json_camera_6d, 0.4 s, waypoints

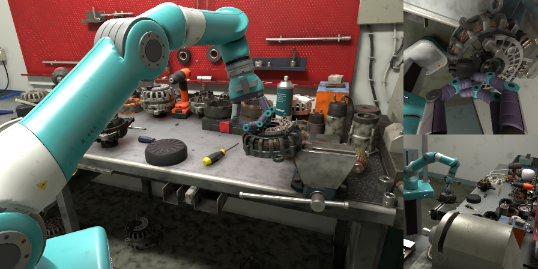R 124 -10 632, 29 95 12, 95 -27 -15, 0, tips 0 -6 109, 10 10 112, -10 -10 101. Camera 409, -5 -93 -37
{"arm": {"position": [0.124, -0.010, 0.632], "rotation": [0.113, -0.161, 0.980, 0.949, -0.274, -0.155], "gripper": 0.000, "thumb": [0.000, -0.006, 0.109], "index": [0.010, 0.010, 0.112], "middle": [-0.010, -0.010, 0.101]}}

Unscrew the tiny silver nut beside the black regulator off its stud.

{"arm": {"position": [0.126, -0.009, 0.630], "rotation": [0.319, -0.195, 0.927, 0.904, -0.232, -0.360], "gripper": 0.007, "thumb": [0.000, -0.012, 0.109], "index": [0.010, 0.015, 0.111], "middle": [-0.010, 0.006, 0.107]}}
